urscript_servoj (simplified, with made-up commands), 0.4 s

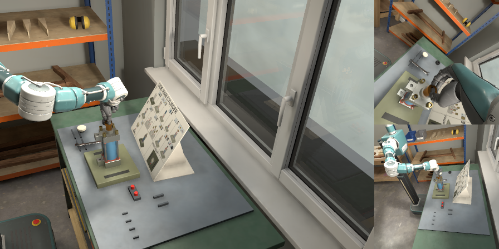R joints 77 62 -94 92 121 -59 -76, 496 -209 1048, 3 2 -100, -2 100 2, 15, tips 16 32 124, 24 62 125, 6 61 124, -10 40 66, -21 39 59. Torso joints 868. Base. Camera 210 -1514 1920, 37 74 -56, 91 -41 6
servoj([1.3488, 1.0826, -1.6400, 1.6089, 2.1038, -1.0245, -1.3270])
rq_move(216)
set_thumb([0.016, 0.032, 0.124])
set_index([0.024, 0.062, 0.125])
set_middle([0.006, 0.061, 0.124])
set_ring([-0.010, 0.040, 0.066])
set_little([-0.021, 0.039, 0.059])
set_torso([0.868])
set_base([0.000, 0.000, 0.0000])

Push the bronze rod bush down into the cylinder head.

servoj([1.3235, 1.0739, -1.6417, 1.5936, 2.1034, -1.0078, -1.3468])
rq_move(214)
set_thumb([0.015, 0.032, 0.125])
set_index([0.024, 0.061, 0.126])
set_middle([0.007, 0.063, 0.126])
set_ring([-0.010, 0.041, 0.065])
set_little([-0.021, 0.039, 0.060])
set_base([0.000, 0.000, -0.0002])
